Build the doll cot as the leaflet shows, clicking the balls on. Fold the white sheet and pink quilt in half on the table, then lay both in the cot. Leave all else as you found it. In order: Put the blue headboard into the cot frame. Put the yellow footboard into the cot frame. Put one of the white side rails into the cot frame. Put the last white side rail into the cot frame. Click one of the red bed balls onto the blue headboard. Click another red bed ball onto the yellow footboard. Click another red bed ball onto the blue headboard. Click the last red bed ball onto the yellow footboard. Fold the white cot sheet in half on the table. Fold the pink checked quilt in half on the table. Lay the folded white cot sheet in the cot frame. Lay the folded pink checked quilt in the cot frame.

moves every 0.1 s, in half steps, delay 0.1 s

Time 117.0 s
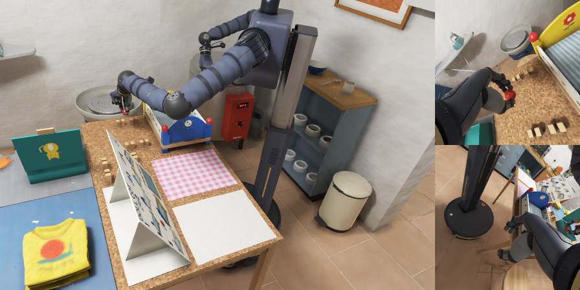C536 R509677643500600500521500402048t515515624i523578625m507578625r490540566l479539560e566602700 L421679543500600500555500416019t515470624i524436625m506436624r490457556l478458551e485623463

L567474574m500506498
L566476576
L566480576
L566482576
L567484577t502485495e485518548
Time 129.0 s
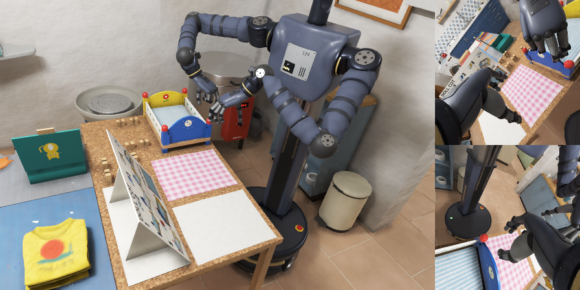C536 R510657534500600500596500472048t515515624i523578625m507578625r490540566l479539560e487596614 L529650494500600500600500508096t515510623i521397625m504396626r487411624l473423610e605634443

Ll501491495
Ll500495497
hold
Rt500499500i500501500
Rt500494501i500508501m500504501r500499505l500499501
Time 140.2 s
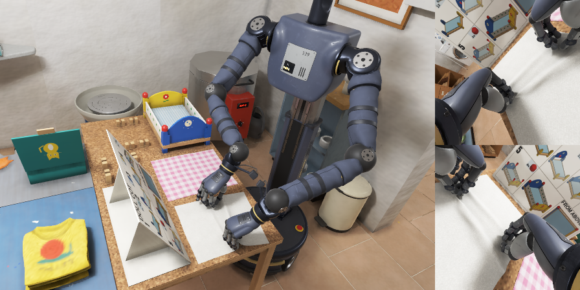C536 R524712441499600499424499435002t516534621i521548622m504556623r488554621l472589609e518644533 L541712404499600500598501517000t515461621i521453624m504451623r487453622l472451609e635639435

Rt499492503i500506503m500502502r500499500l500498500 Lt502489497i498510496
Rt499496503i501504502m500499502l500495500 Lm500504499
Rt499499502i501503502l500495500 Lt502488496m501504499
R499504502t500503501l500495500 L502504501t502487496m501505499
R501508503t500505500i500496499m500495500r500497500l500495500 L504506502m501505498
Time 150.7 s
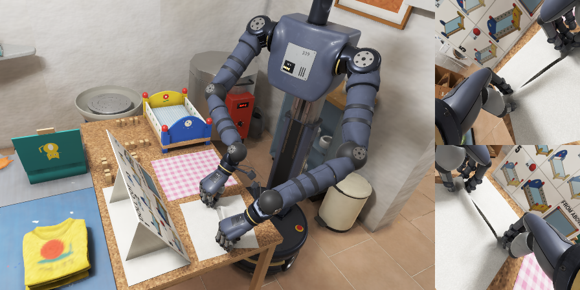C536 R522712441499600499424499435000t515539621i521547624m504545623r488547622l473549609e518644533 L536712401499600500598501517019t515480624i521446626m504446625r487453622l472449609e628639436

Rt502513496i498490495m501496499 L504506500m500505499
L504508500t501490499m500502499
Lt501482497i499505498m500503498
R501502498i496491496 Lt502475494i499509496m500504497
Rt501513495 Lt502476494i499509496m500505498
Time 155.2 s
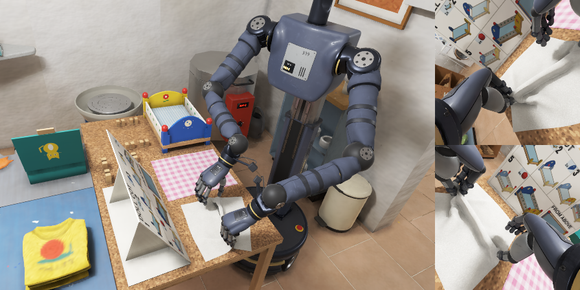C536 R522703441499600499423499436055t515511625i521582626m504582626r488583622l472585609e515643534 L538707402499600500598501517000t515467624i522454624m504454625r487453622l472451609e633638435

R506502502 L502508501
R506504502 L502510501
R506504502 L502510501
R506502502 L501508503
hold
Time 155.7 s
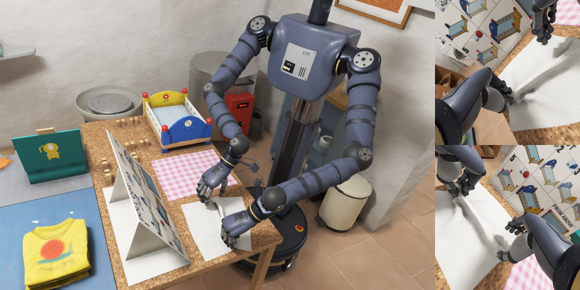C536 R524704442499600499424499436055t515511625i521582626m504582626r488583622l472585609e516643534 L538709402499600500598501517000t515467624i522454624m504454625r487453622l472451609e632639435

hold
R500500500 L500500500
hold
R500502500
R502512501
R501524503
R501528503
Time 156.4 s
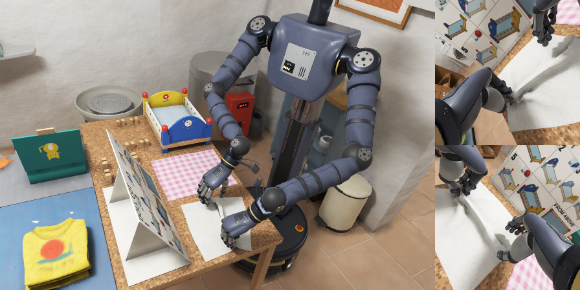C536 R524706442499600499424499436056t515511625i521582626m504582626r488583622l472585609e516644534 L538710402499600500598501517000t514467624i522454624m504454625r487453622l472451609e632639436

R500526500
R500522500
R502518501
R500510500
hold
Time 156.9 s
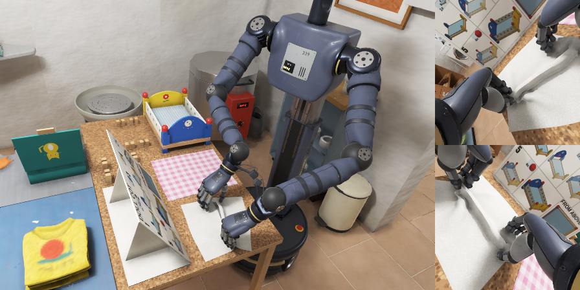C536 R524712442499600499424499436056t514511625i521582626m504582626r488583622l472585609e519646534 L538710402499600500598501517000t514467624i522454624m504454625r487453622l472451609e632639436

hold
Rt501506500i500497500m500495500r500496500l500496500
R499506502i500496500r500495500l500495500
Ri500495500m500495500r500495500
Ri500494500m500494500r500495500l500496500
Rt501505500i500494500m500494500r500495500l500495500
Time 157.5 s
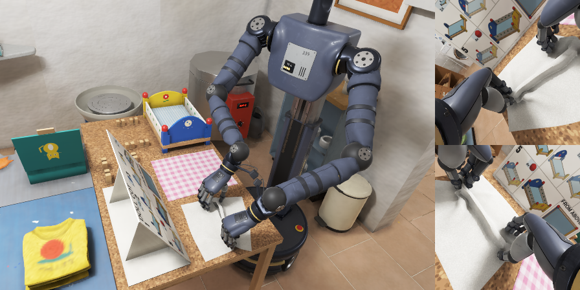C536 R525712442500600499424499435051t514512625i521578626m504578626r488578622l472580609e519646534 L538710402499600500598502517000t514467624i522454624m504454625r487453622l472451609e632639436

Ri500493500m500494500r500494500l500495500
Rt501501500i500493500m500494500r500494500l500495500
Ri500493500m500494500r500494500l500495500
Ri500493499m500493499r500494500l500495500
Ri500493499m500498499r500494500l500495500
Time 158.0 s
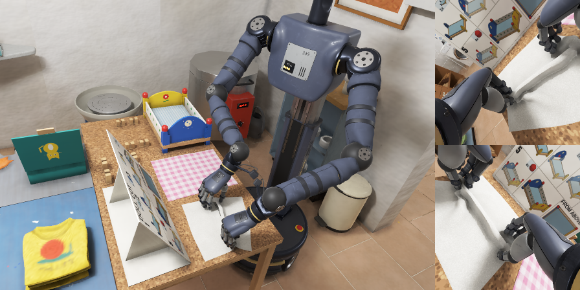C536 R524712442499600499424499435044t514511625i521568626m504573626r488569622l472572609e519646534 L538710402499600500598501517000t514467624i522454624m504454625r487453622l472451609e632639436

Ri500494500r500494500l500495500
Ri500496500r500494500l501494500
Ri500495500r500494499l501494500
Ri500494500r500494499l500495500
Rr500495500l500495500
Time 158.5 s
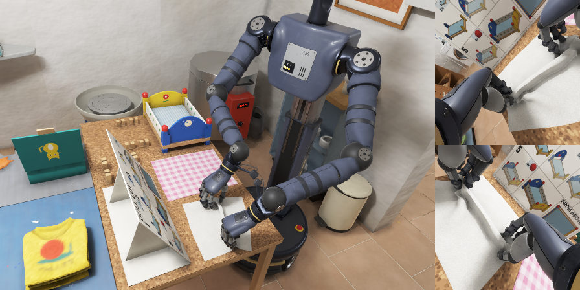C536 R524712442500600499424499435038t514512625i521559626m504571625r488560622l473563609e519646534 L538710402499600500598501517000t514467624i522454624m504454625r487453622l472451609e632639436

Ri500493499r500496500l500495500
Ri500492499r500495500l500495500
R501508503t500509499i500495498m500499500r500502500l500500499
Rt501518498i500491497m500496499r500503500l500501500
Rt501524496i499488495m500494499r500502500l500501500
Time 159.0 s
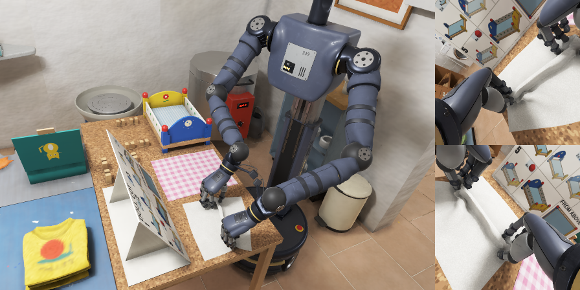C536 R524712442499600498423498436034t515514625i521555627m504571625r488553622l472556609e519646534 L538710402499600500598501517000t514467624i522454624m504454625r487453622l472451609e632639436

Rt502524495i499489496m500494498l500499500
Rt502519496i499492498m500494499r500497500l500497500
Ri499494498m500495499r500496500l500496500
Rt502513497i499493497m500496500r500496500l500496500
Rt502515496i500492496m500495500r500495500l500495500
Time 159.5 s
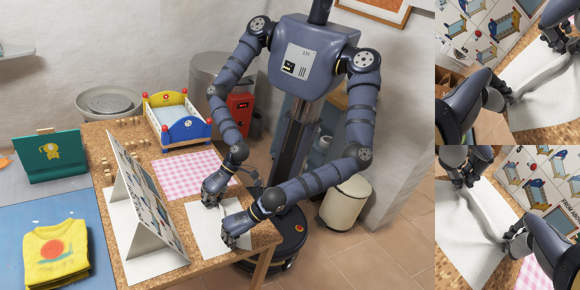C536 R525712442500600499424499435006t515532623i520544624m504562623r488553622l472555609e519646534 L538710402499600500598501517000t514467624i522454624m504454625r487453622l472451609e632639436

hold
Rt502515496m500497500r500496500l501497500
Rt502516495m500497499l501498500
Rm500497500
Ri496493497
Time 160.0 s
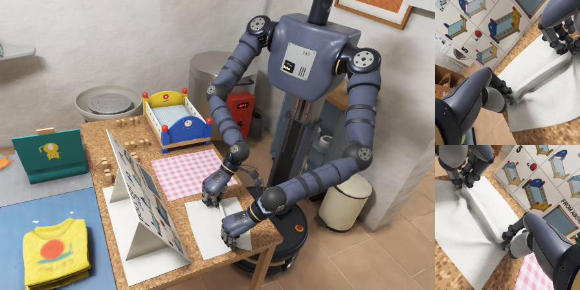C536 R525712442499600499424499435001t515534623i523544624m504556623r488547622l473549609e519646534 L538710402499600500598501517000t514467624i522454624m504454625r487453622l472451609e632639436

Rt502516495m500498500
Ri497492496m500498499
Ri499490496
Rm500498500
hold
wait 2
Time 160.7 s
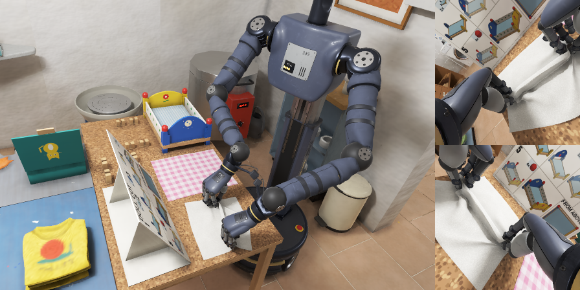C536 R525712442499600499424499435000t514535623i521546624m504554624r488547622l473549609e519646534 L538710402499600500598501517000t514467624i522454624m504454625r487453622l472451609e632639436

R491492501t503516495m500498499 L498492499
R486478498502502501500e486488498 L498482499
R484466496e483482495 L500474500500502500500
R484462496500502500500e484484498 L500470500
R486464496500500500500t503516494 L500470500
R489470495 L502476501500498500500
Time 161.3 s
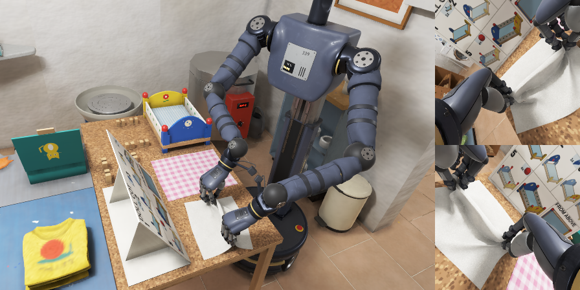C536 R521706441499600500423499437000t514536623i522547624m504554624r488547622l473549609e516643533 L538705402499600500599502517000t514467624i522454624m504454625r487453622l472451609e634637434

R493482497 L500486500
L500496500
hold
hold
R485484494 L487484495
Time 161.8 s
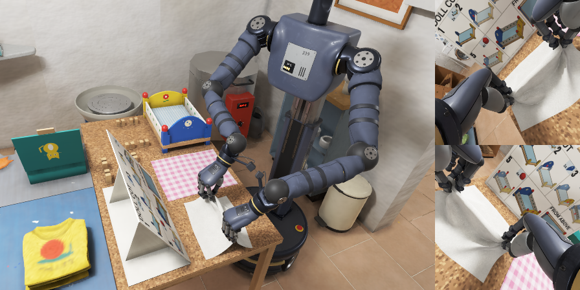C536 R520702440499600500423499436000t514536623i522547624m504554624r488547622l473549609e514642533 L538701402499600500598502517000t514467624i522454624m504454625r487453622l472451609e635636433

R470464488 L470464488
R454446481 L452446480
R445436475 L444436474
R442432474e473458482 L442430474
R444432474 L444432474
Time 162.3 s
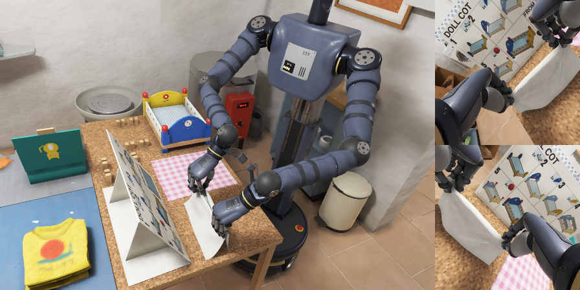C536 R509689435499600500423499436000t514536623i522547624m504554624r488547622l473549609e510636531 L527689397499600500598501517000t514467624i522454624m504454625r487453622l472451609e626632432

R445434475 L445434475
R451442477 L451440477
R469468487 L469468487
R491498496 L491498496
R520528508 L520528508
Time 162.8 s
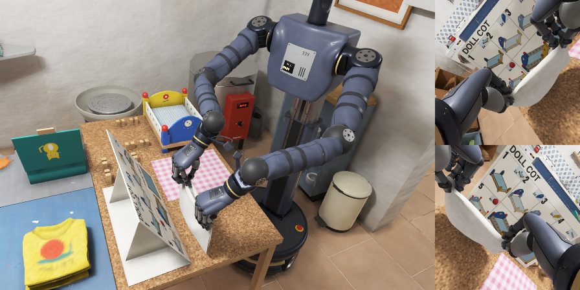C536 R497676430499600500423499436000t514536623i522547624m504554624r488547622l473549609e506627527 L516676392499600500598501517000t515467624i522454624m504454625r487453622l472451609e610622432

R546548519499500502500 L544546518
R560552527 L561552525e573534491
R564546529 L564546529e577528491
R563544531 L565544531
R563544531e514528514 L565546531
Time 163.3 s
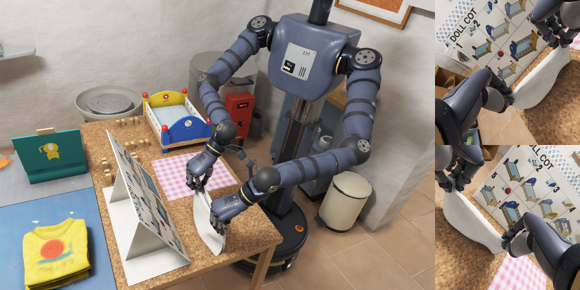C536 R511688436498600499423498436000t514536623i522547624m504554624r488547622l473549609e509634530 L529687398498600499598502517000t515467624i522454624m504454625r487453622l472451609e624629430

R564544529 L564544529
R564544529 L564544529
R566544529 L564544529
R566542529 L563542531
R564544529 L563542531
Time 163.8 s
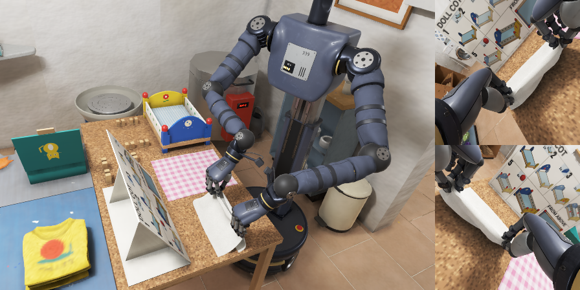C536 R528700444498600499423498436000t514536623i522547624m504554624r488547622l473549609e514643534 L547700406498600499598502518000t515466624i522454624m504454625r487453622l472451609e644635432

R562542528e525524508 L564542529
R559536529 L560538527
R556528526 L555530525
R548518520 L545518521
R534510516 L536510517
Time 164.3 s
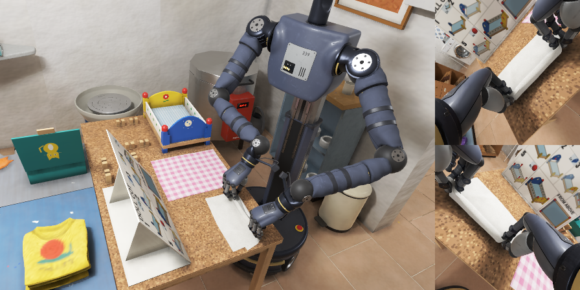C536 R545710452499600499423498436000t514536623i522547624m504554624r488547622l473549609e522650537 L563710414498600499598502517000t515466624i522454624m504454625r487453622l472451609e660637436

R518506510 L520504510
hold
L498500499501500498500
hold
hold
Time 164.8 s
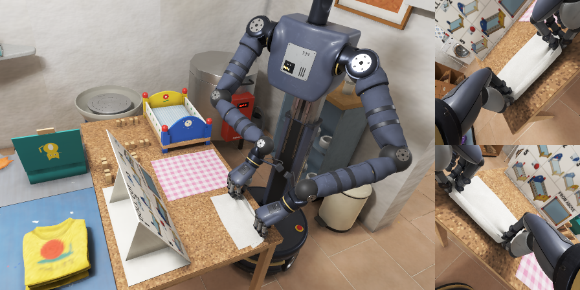C536 R548711454499600499423499436000t514536623i522547624m504554624r488547622l473549609e524652538 L566710415499600500598501517000t515466624i522454624m504454625r487453622l472451609e664637437

hold
R500498500t503515495i498490496r500501500 L500498500t502482494i498509496m501504497r500499500l500499500
R500496500t502504499i499503501m500508502r498511502l496510503 L500496500t501494498i499496501m500492501r499489502l496490503
R500496500t501481502i501529504m499525503r498529503l495529503 L500494500t500516502i502471504m499468503r498471503l496470503
R500496500t502466501i501541502m500536501r498543500l500539499 Lt501533501i500458503m499459501r499458500l500461498
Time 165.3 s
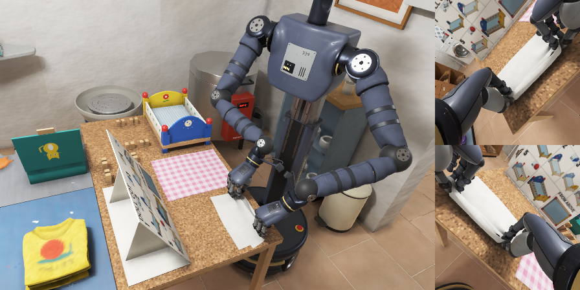C536 R548711454499600500423499436003t514536623i521549625m504559625r487554623l470555612e524652538 L567710416499600500598501517000t514466623i521452625m504449626r487446623l469444612e664637437

R500496500t501466501i500536500m500526500r501533498l504532495 L500496500t501533501i500458500m500463499r500470498l502471496
R500496500i499523496m500517498r502517497l504517495 L500496500t500520499m501480497r502485498l502485496
R500496500t500492499m500507499r502507498l502509497 L500496500i499488496r502491498l503492497
R500494500 L500494500r501494499l502495498
R500492500 L500492500m500499500
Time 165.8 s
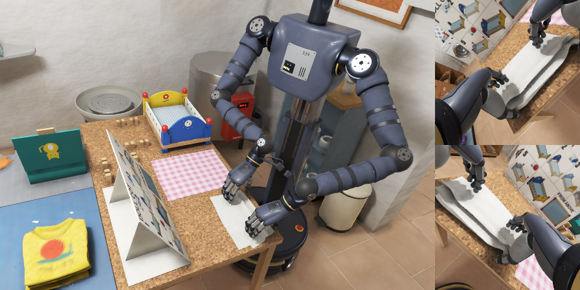C536 R548710454499600500423499436078t515500624i521593626m504594625r487594622l472594607e524651538 L567709416499600500598501517079t515500625i521407626m504406625r488407622l472407608e664636436

R499488502i500501500 L500488500
R499480502 L500482500
R500472500e487488495 L500472500
R500456500 L500460500
R500440500 L496452505
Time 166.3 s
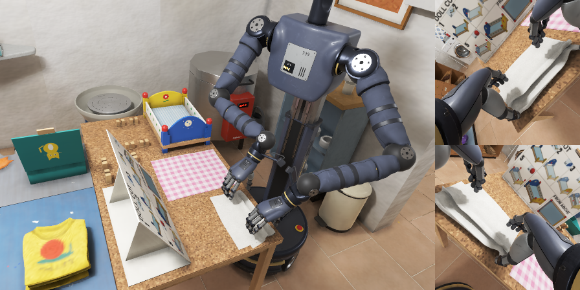C536 R548704454498600499423498436080t515499624i521594625m504594625r488595621l473596607e522650537 L567703415499600500598501517080t515501624i521405625m504405625r488405622l472405607e666635436

R500418500 L471462529
R498404504e478474484 L443476554
R486408514 L425486571
R470426526 L419494575
R448462548 L418498577e428536518
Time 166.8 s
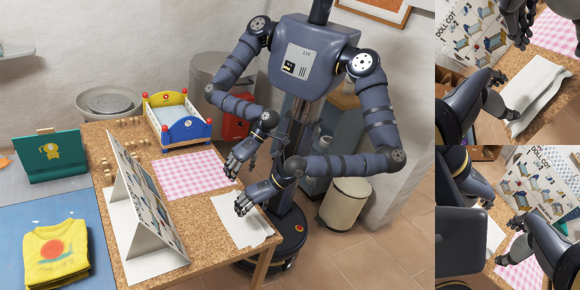C536 R546681456499600499423498436080t515499624i521594625m504594625r488595621l473596607e517645535 L553696427499600500598501517080t515501624i521405625m504405625r487405622l472405607e659637436

R429494566501498498500 L420500577500498500500e424534521
R419512575 L420502577
R419516575e445488596 L420504577
R422518574e449480598 L419504575
R423520572e456476601 L421508575
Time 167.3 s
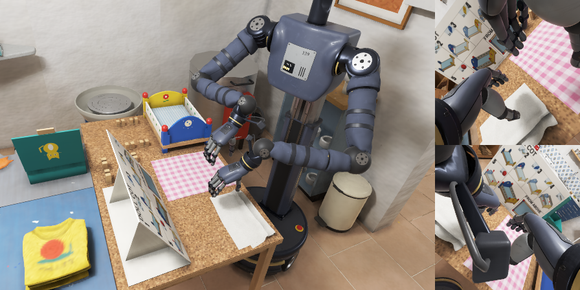C536 R526680474499600499424499435080t515499624i521594625m504594625r488595621l473596607e502642555 L531696448499600500598501518080t515501624i521405625m504405625r487405622l472405607e637647442

R424524573e466474603 L422512574499500502500
R424528573500498500500e473470601 L425516571
R424534573e479466597 L445524553
R426540569e487466590 L469526533
R433550563e494470578 L488518512
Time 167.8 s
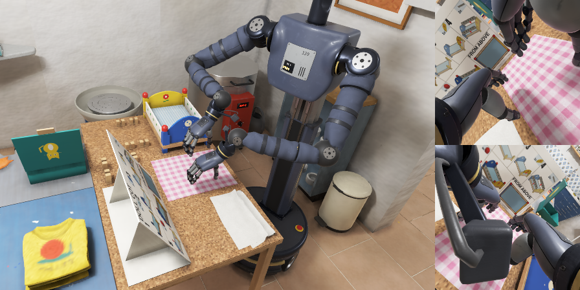C536 R504688493499600499424499435080t515499624i521594625m504594625r488595621l473596607e492634582 L512701465499600500598501518080t515501624i521405625m504405625r487405622l472405607e616651454

R440556555
R461556538
R482550518 L500500500
R495530507
hold
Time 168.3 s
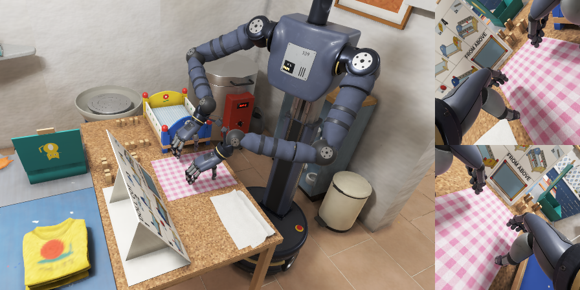C536 R493703504500600499424499435080t515499624i521594625m504594625r488595621l473596607e492630596 L511703466499600500598501518080t515501624i521405625m504405625r487405622l472405607e615652456

R501500498
hold
R500502500 L500502500
R500512500 L498514499
R500526500500502500500 L498528499500502500500
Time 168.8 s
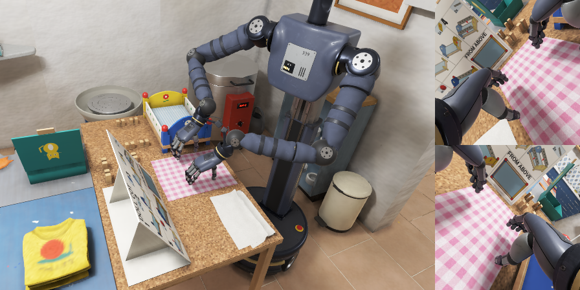C536 R493703504499600499424499435080t515499624i521594625m504594625r488595621l473596607e493631596 L511703466499600500598501518080t515501624i521405625m504405625r487405622l472405607e615652456

R502534501 L498534499
R502534501500502500500 L498532499500502500500
R500528500 L498528499
R500520500 L501520498
R502512501 L501510498
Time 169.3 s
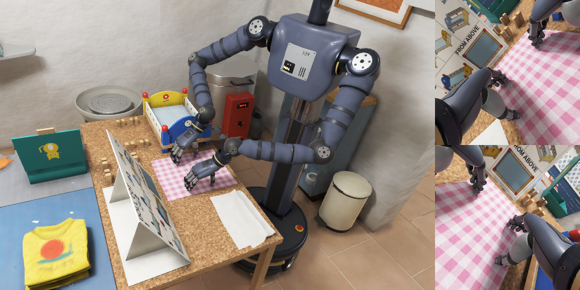C536 R493712504499600499423499436080t515499624i521594625m504594625r488595621l473596607e495635595 L510712466499600500599501517080t515501624i521405625m504405625r487405622l472405607e614653458

hold
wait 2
Rt500507500i500495500m500495500r500495500l500498501 L500504500t500495500i500505500m500505500r500505500l500502501
R500504500 L500506500
Ri500495500m500495500r500494500l500498501 Li500505500m500505500r500505500l500503501
Rt500507500i500495500m500495500r500495500l500496502 Lt500494500i500505500m500505500r500505500l501504501
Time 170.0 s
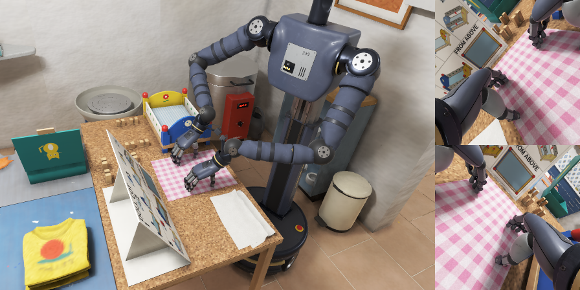C536 R493712504499600499423499436075t515501624i521590625m504593625r488591621l472594607e495636594 L510712466499600500599501517078t515501624i521409625m504407625r488409622l472406608e614653459

Rt500507500i500495500m500495500r500495500l500496502 Lt500493500i500505500m500505500r500505500l501504501
Rt500508501i500495500r500495500l500496501 Li500505500m500505500r500505500l500508501
Ri500495500m500495501r500495500l500495501 Lt501492500i500505500m500505500r500505500
Rt501502500i500495500m500495500r500495500l500497500 Li500505500m500505500r500505500l500505500
Rt501501500i500495500m500495500r500495500l499500499 Lt501492501i500505500m500505500r500505500l500504500
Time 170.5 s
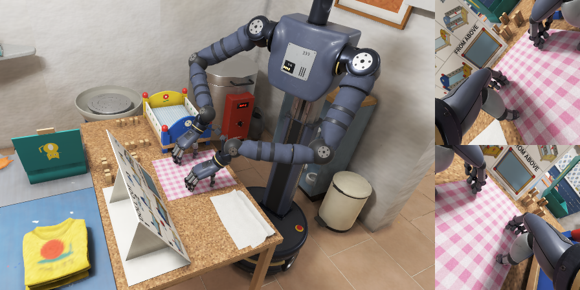C536 R493712504499600499423499436067t514504624i521584625m504589625r488583621l473585610e495635594 L510712466499600500599501517069t514498624i521417625m504411625r488417622l472416609e614653459

Ri500495500m500495500r500495500l499503498 Lt501497501i501505500m500505500r500505500l500505500
Ri500495500m500495500r500495500 Li501505500r500505500l500505500
Ri500495500m500495500r500495500l499507498 Lt500498500i500505500m500505500r500505500l500505500
Ri500495500m500495500r500495500l499508498 Lt500499500i500505500m500505500r500505500l500505500
Ri500495500m500495500r500495500 Li500505500m500505500r500505500l500505500
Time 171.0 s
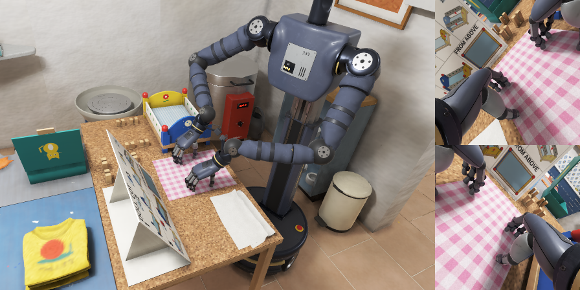C536 R493712504499600499423499436062t515504624i521576625m504585625r488575621l473583611e495636594 L510712466499600500599501517062t515497624i521424625m504416625r488424622l472423609e614653459

R501506503i500494500m500495500r500495500 Li500505500m500505500r500505500l500505500
Ri500494500m500495500r500495500 Li500505500m500505500r500505500l500505500
Ri500493500m500495500r500495500 Li500506500m500505500r500505500l500505500
Ri500497499m500495499r500495500 Lm500505500r500505500l500505500
Rm500495500r500495500 Li500502499m499505500r500505500l500505500
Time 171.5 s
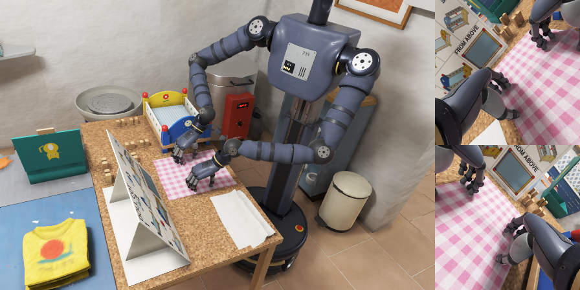C536 R493712503499600498423498436057t515504624i521573626m504580626r488567621l472590609e495636594 L510712466498600500599502517059t514498624i521426626m505423625r488433622l472431609e614653459

Rm500495500r500495500 Lm499505500r500505500l500505500
Ri500499500m500495500r500495500 Lm500505500r500505500l500505500
Rm500495500r500495500 Lm500505500r500505500l500505500
Rm500495500r500495500 Li500499500m500506500r500505500l500506500
Rm500495500r500495500 Lr500505500l500506500
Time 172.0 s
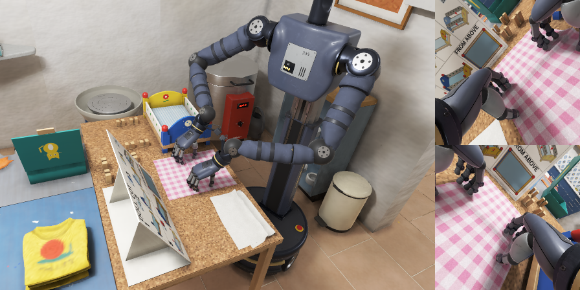C536 R493712503499600499423498436053t515505624i521571625m504575625r488559622l472590609e495636594 L510712466499600500599501517054t515497624i521428625m504429626r488441622l472439609e614653459

Rt500507500i500497499m500498499r500509500 Lt501489500i499503500m500502499r500492500l501491500
Rt501516500i500493499m500497499 Lt501481499i499508499m500504498
Rt501523499i499490498m500495499l500499500 Lt502475498i499511498m501507498r500493500l501492500
Rt502524498i499491498m500494499r500502500 Lt502475497i500511498m501508498r500501500l500501500
Rt502523497i500492498m500493499r500497500 Lt502479497i500510498m500508499r500506500l500506500
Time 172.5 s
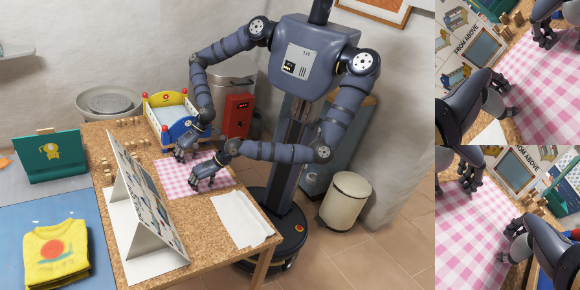C536 R494712504500600499423499436042t514510624i521564624m504571625r488566622l472590609e495635594 L511712466499600500599501517036t515486624i520435624m504434624r488435622l473433609e614653459

Rt502520496i500492499m500493499r500494500l500498500 Lt501486497i500509499m500508499r500508500l500507500
Rt501517496i500493499m500493499r500493500 Lt500491498i500507499m500507500r500507500l500507500
Rt501513497i500494499m500494499r500494500 Lt500494499i500507499m500506500r500506500l500506500
Rt500507499i500494499m500494500r500494500l500499500 Lt500495499i500507499m500506500r500506500l500506500
Rl500498500 Lt500494499i500506499m500505499r500505500l500505500
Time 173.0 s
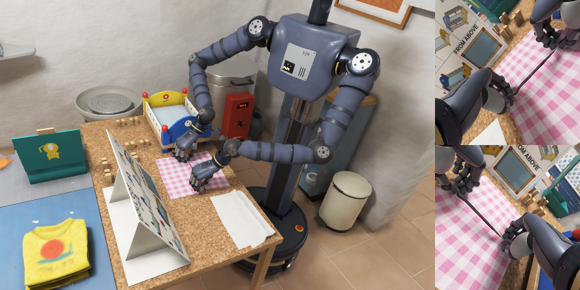C536 R493713504499600499423499436006t516535621i521553622m504561623r488559622l472587609e495636594 L510713466499600500599501517002t517464621i521447622m504446623r488445622l472443610e614653459

Rt500505499i500494499m500495500r500495500 Lt500493498i500507499m500506499r500505499l500505500
Rt501507498i499493498m500495499r500496500 Lt500491498i499508498m500506499r500505499l500505499
Ri499492498m500495499r500496500l500499500 Li499508498m500506499
Rt501508498i499492498r500497500 Lt501489497i499509498m501506499
Rt501509497i500491497m500496499r500497500l500499500 Lt501488496i500510497m501507498
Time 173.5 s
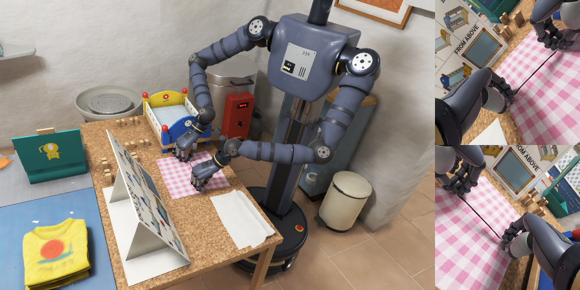C536 R493712503499600499423499436001t516536621i520551623m504555623r488552622l472585609e495636594 L510712466498600500599502517000t516464622i520449624m504451624r487453621l472451609e614653459

Rt501511497i500491497m500496499r500497500l500499500 Lt501486496i500510497
Ri499491497m500496499l500499500 Li499510496m500507497
Ri499491497m500496499r500498500l500499500 Lt500485495i499510496
Rt500513496i499490497m501495499l500499500 Lt500484495i499511496
Ri499489497l500499500
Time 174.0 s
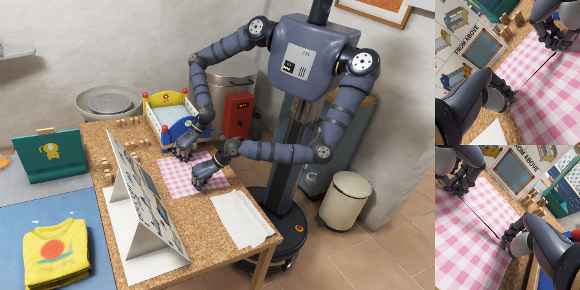C536 R493712503499600499423498436000t516536623i521550624m504552624r488548622l472583609e495636594 L510712466498600500599502517000t516464623i521452625m504453625r487453621l472451609e614653459

Rt501514495i499489496m500495499l500499500
Rt501515495i499489495m500494498l500499500 Lt500484494i498510495
Rt501517494i499489495m500494498l500499500
Rm501494498l500499500 Li497508496
Rl500499500
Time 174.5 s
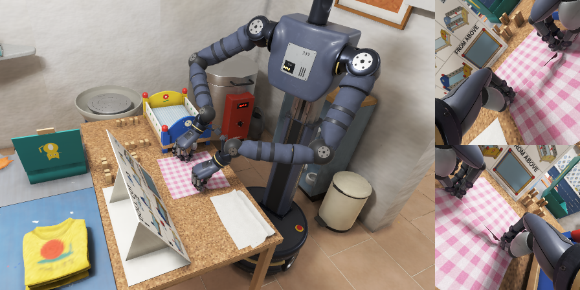C536 R493712503499600498423498436000t517534623i522547624m504550625r488547622l472581609e495636594 L510712466499600500599502517000t517462623i524456623m504454625r487453621l472451609e614653459

Rt501518494m500494497l500499500
R500502504l500498500 L501502498
R497490503 L499490497i498509496
R493476501e489482500 L496476494
R492462499l501498500 L493464495
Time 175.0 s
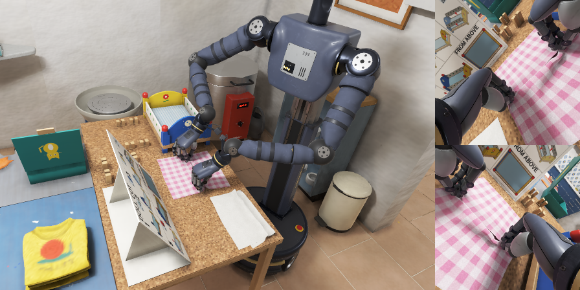C536 R493711503499600499423499436000t516535623i520547624m504547624r488547622l472579609e495635595 L510711466499600500599501517000t516462623i522454624m504453625r487453621l472451609e614653458

R493458497m501497499 L493462495500502500500
R493464497 L495466496
R494474498t502518494l500499500 L497476497
R496486498m500497499 L499488497
Rl500499500
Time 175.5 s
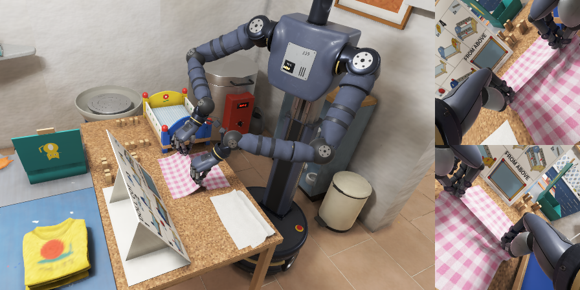C536 R491702503499600499423499436000t516535624i520546624m505546624r488547622l473577609e492630595 L509703465499600500599501516000t516461623i524454624m504453625r487453621l472451609e613651456

Rt502519493m500496498l500499500 L500500500
hold
Rl500499500
Rl500499500
R502506501t501516494i499492497m500499499r499502500 L502506501t501488496i496507497m501503498r500498501l500498501
R506516502t500504498i501506501m500511501r499508500l500501500 L504516502t500500499i498495501m500491500r499487502l498489502
R506522502t500488501i501523503m500522502r498527502l500504500 L506522500t499516501i500479502m500479501r499477502l499477502
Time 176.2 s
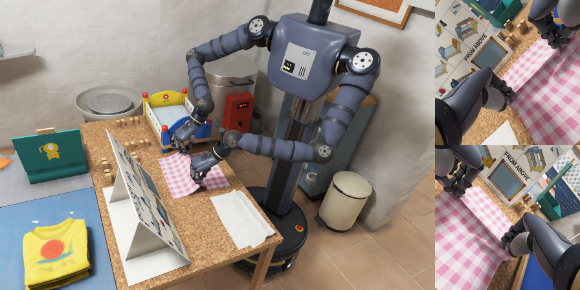C536 R491702503499600499423499436000t515535624i520547624m504547624r487548622l472575609e492630595 L509703465499600500599501516000t516461623i522453625m504452625r487452622l472450609e612651456

R506520502t500480501i501527501m500524501r500526500 L506520500t500522502i501473502m500476501r500476500l500476500
R504516500i500520499r500515499l500503500 L504516502i499477500m501484499r501485499
R504512502i500513498m500511500r501505499 L502512501i498486498m500488499r501490498l502492499
R502506501i500506499r501505499 L501506503i499494499l501495499
R502502501m500504500 L501502503r500497500
